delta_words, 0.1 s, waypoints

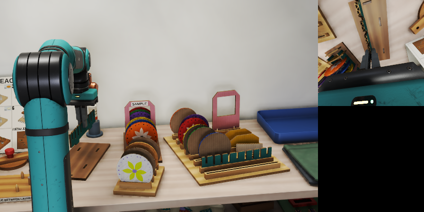R -281 577 1546, 1 100 0, -98 1 19, 5. Camera 716, -1 32 95, 100 3 0

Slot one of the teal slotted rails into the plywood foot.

R left 50 down 69 away 15 tipaway 0 close 5
